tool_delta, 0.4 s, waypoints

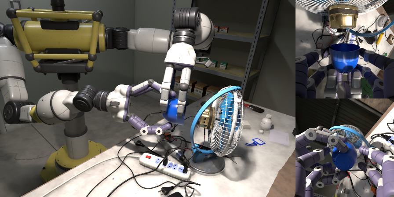R 94 353 677, 98 0 -22, -10 90 -43, 93, tips 29 -59 235, 29 59 235, -29 59 235, -29 -59 235. L 112 342 677, -11 91 -41, -21 -42 -88, 86, tips 30 55 234, 29 -57 234, -29 -44 234, -29 42 233. Camera 1273, 2 41 91, 100 -5 0

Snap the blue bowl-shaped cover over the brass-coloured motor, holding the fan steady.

R501498500500500500473t500515500i500486500m500486500r500514500 L499500500500500501486t500470493i500545488m500540486r500461486
